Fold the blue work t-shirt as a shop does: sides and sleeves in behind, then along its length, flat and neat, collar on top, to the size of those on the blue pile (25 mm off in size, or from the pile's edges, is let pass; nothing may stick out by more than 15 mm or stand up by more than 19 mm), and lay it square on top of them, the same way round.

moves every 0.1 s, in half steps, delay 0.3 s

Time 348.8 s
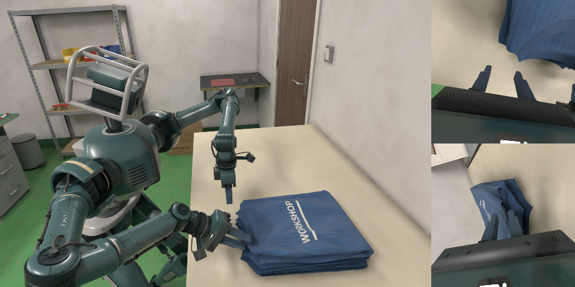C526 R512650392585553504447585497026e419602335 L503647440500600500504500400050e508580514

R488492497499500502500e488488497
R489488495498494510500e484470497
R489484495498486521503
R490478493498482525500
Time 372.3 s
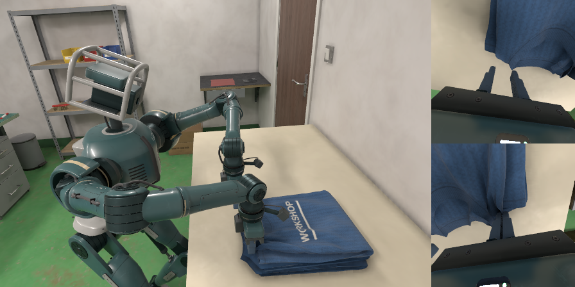C526 R515656391500600500504500400002e449586358 L509649433500600500505500400034e508582506

L504512486
L502514496
L500516500
L500516500
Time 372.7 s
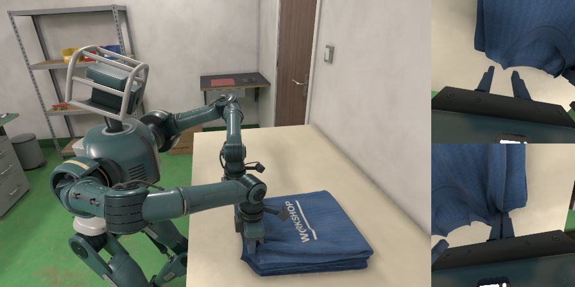C526 R515656391500600500504500400002e449586358 L510651429500600500505500400038e508584503

L500516500
L500516500
L500516500e499500497
L500514500
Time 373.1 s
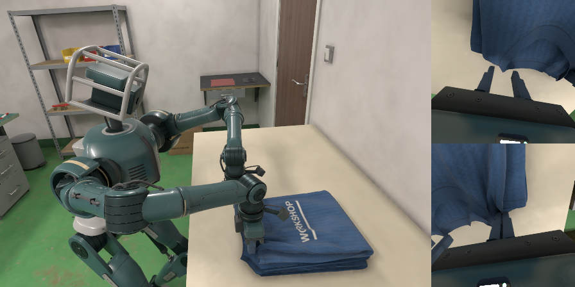C526 R515656391500600500504500400002e449586358 L510654429500600500505500400038e508585502

L500508500
hold
hold
L500500500500500500493
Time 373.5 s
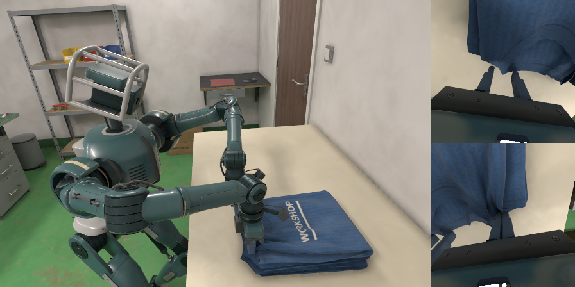C526 R515656391500600500504500400002e449586358 L510657429501600500505500400038e508586501

hold
hold
hold
L500500500500500500495
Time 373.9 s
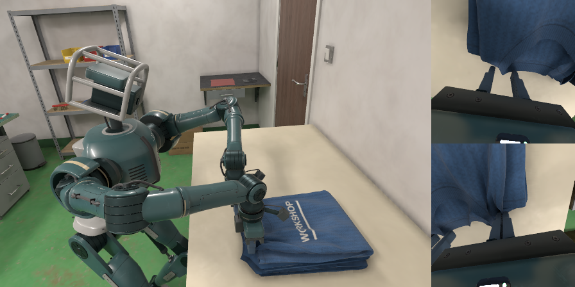C526 R515656391500600500504500400002e449586358 L510657429501600500505500400031e509586501

hold
hold
hold
L500500500500500500494
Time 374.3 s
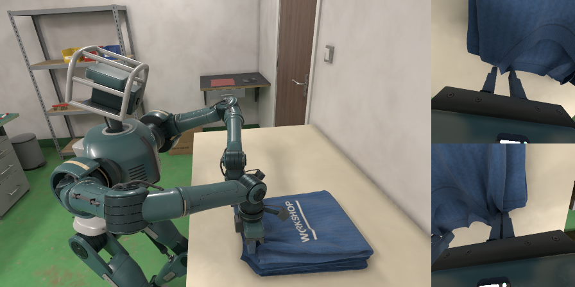C526 R515656391500600500504500400002e449586358 L510657429501600500505500400026e509586501

hold
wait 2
L500500500500500500495
hold
hold
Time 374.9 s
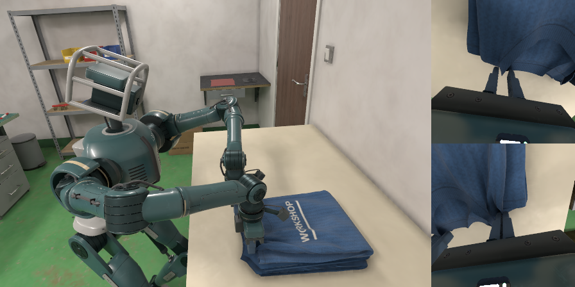C526 R515656391500600500504500400002e449586358 L510657429501600500505500400020e509586501

hold
L500502500500500500495
hold
hold
hold
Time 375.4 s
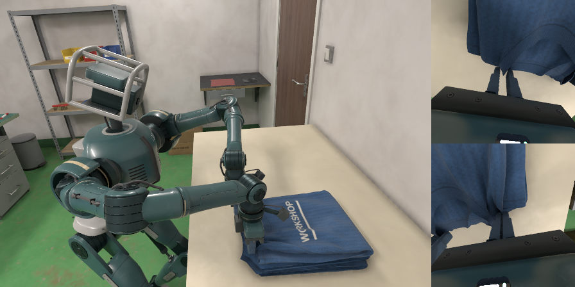C526 R515656391500600500504500400002e449586358 L510657429501600500505500400011e509586501

L500500500500500500497
hold
L499500502502500501495
hold
hold
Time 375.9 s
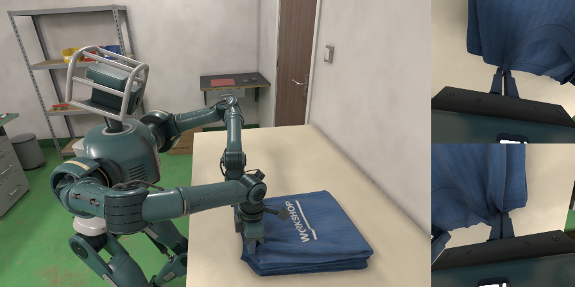C526 R515656391500600500504500400002e449586358 L510657428501600500505500400005e509586501

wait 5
R500496500 L500498500
R501490498 L500496500
R501486498 L500494500
R501486498
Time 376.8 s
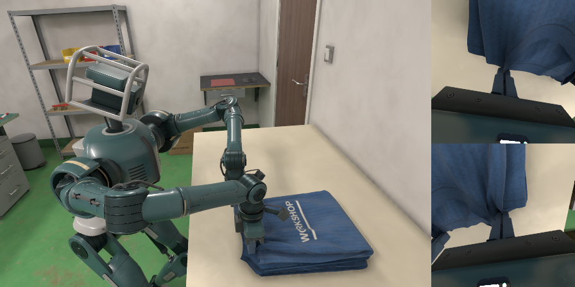C526 R515656391500600500504500400002e449586358 L510657429500600501504501400002e509586501

R499486497 L500496500
R499488497 L498496499
R499492497 L498496499
R498496495 L496498498
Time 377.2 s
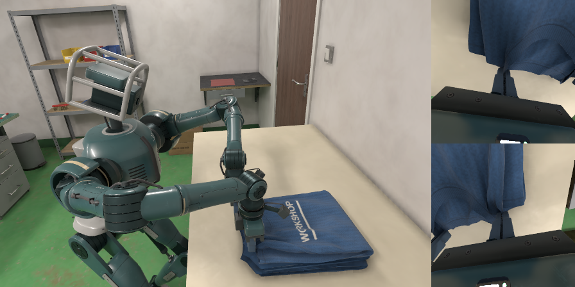C526 R515654390500600500504500400002e449585358 L510656429500600501504501400002e508586501

R499498493
R497498492 L496500498
R497498492 L496500498
R497500492 L496500500
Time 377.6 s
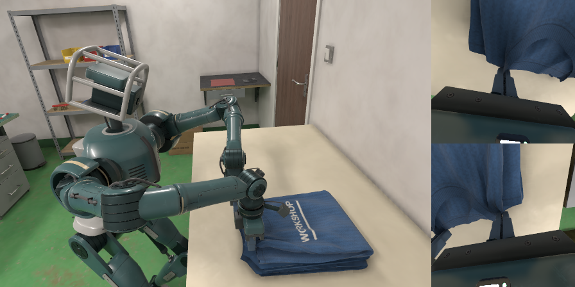C526 R515652389500600500504500400002e448584357 L509656429500600501505501400002e508585501

R499500493 L496500500
R499500493 L496500500
R497500492 L496500498
R497500492 L496500498
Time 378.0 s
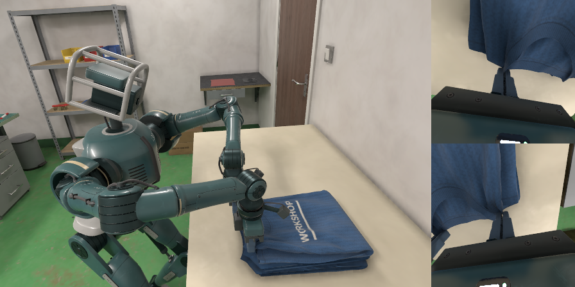C526 R514652388500600500504500400002e447584356 L508656428500600501504501400002e508585501

R497500492 L496500498
R498500495 L496500500
R497500497
hold
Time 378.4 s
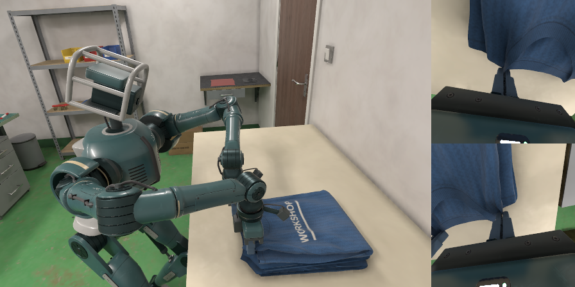C526 R514652386500600500504500400002e446584356 L508656428500600501505501400002e508585501

hold
hold
R501500498 L500500496
R502500496 L501500492
R500500496 L500500489
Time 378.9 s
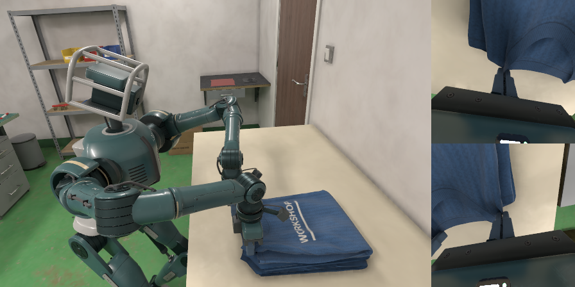C526 R514652386500600500504500400002e446584355 L507656428500600501504501400002e508585501

R500500496 L499500491
R500500496 L499500491
R500500496 L499500491
R500500496 L499500491
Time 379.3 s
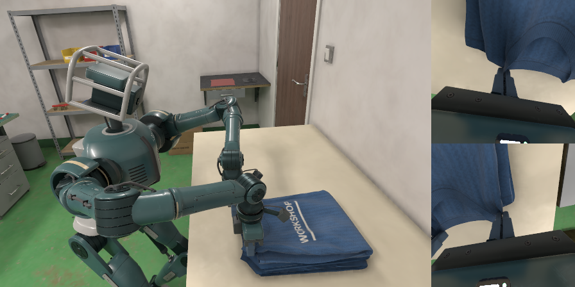C526 R514652385500600500504500400002e445585355 L507656427500600501504501400002e508585500

R500500496 L499500491
L499500491
R500500496 L499500491
R500500496 L499500491
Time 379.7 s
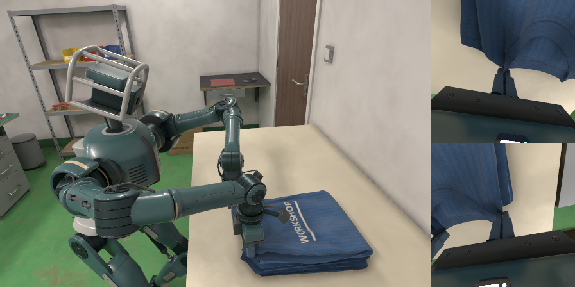C526 R514652384500600500504500400002e445585355 L507656425500600501505501400002e508586498

R500500496 L501500492
R502500496 L501500492
R502500496 L500500489
R500500496 L500500489
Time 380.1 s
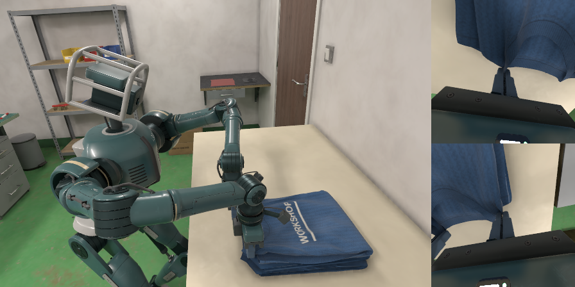C526 R514652383500600500504500400002e445585354 L507656423500600501504501400002e507586496

R500500496 L499500491
R500498496 L499498491
R500498496 L499498491
L501500494
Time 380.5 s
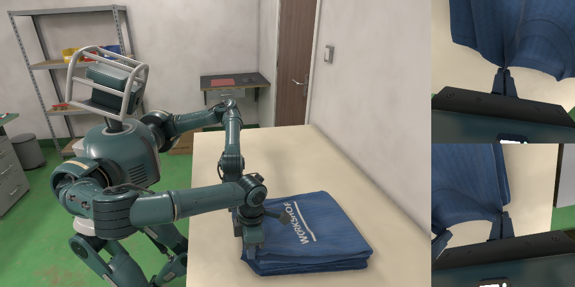C526 R514652382500600500504500400002e445585354 L508656421500600501505501400002e507586494

R501500498
hold
hold
hold
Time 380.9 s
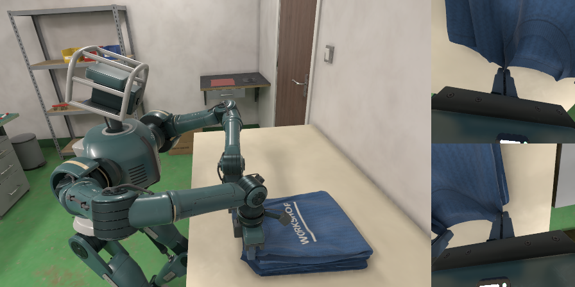C526 R514652382500600500504500400002e445585354 L508656420500600501505501400002e507586493

L497500501
L496500500
L496500500
L496500498
L496500498500500500514
hold
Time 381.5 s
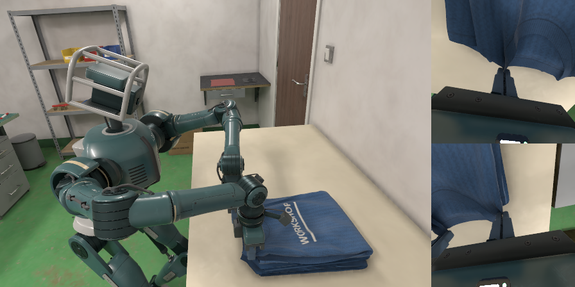C526 R514652382500600500504500400002e445585354 L507656420500600501505501400002e507586493

hold
hold
hold
hold
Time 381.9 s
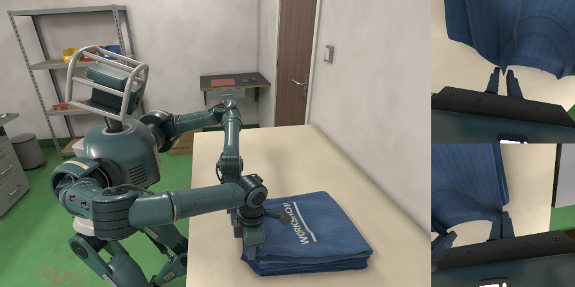C526 R514652382500600500504500400002e445585354 L506656419500600501504501400016e506586492

L495498502
L490496502
L488494502
L488492502
L490492502
L491490505500500500503
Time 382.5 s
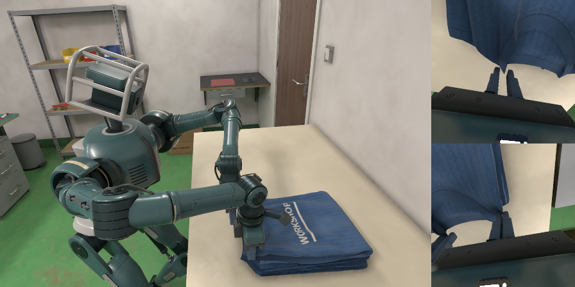C526 R514652382500600500504500400002e445585354 L505655420500600501505501400016e506586493

L494488508
L496486509500500500503
L499486513
L501484513
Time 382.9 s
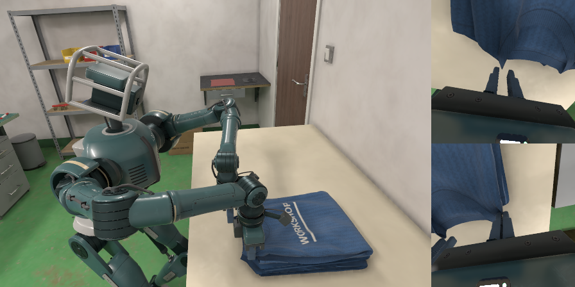C526 R514652382500600500504500400002e445585354 L503653420500600501504501400019e506585493

L503484514
L504486515
L508490517
L509494515500500500503
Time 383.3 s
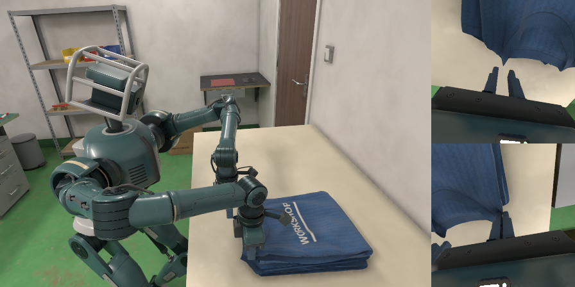C526 R514652382500600500504500400002e445585354 L503650423500600500504500400021e506583496

L512498514
L513498514
L513500514
L513500514
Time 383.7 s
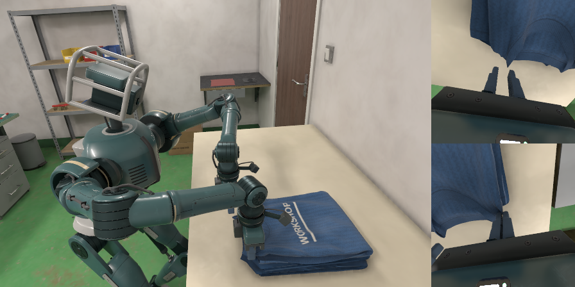C526 R514652382500600500504500400002e445585354 L504648426500600500504500400024e507582499

L515500515
L513500514
L508500508e499494508
L503500503
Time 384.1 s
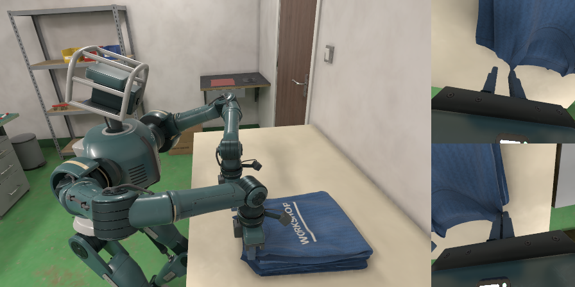C526 R514652382500600500504500400002e445585354 L507648429500600500504500400024e507582502

hold
hold
L505504504
L508506508
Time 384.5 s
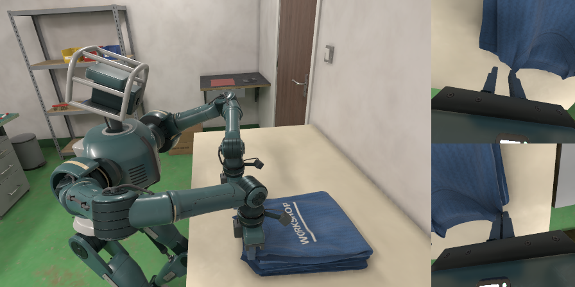C526 R514652382500600500504500400002e445585354 L509648431501600501504501400024e507582504

L511508511
L509508510
L509508510
L508508508
L507510505
